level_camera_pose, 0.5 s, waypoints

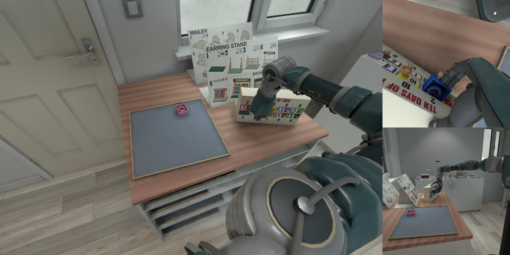R 288 469 551, 8 64 76, -7 77 -64, 66, tips 15 -1 124, 24 80 126, 6 80 125, -10 40 66, -21 39 60. Base. Head -50 48. Camera 1420, 0 74 67, 100 0 0
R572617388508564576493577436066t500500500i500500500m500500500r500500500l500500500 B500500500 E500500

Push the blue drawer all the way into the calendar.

R572618389509557582495582443047t501536497i500499500m500499500
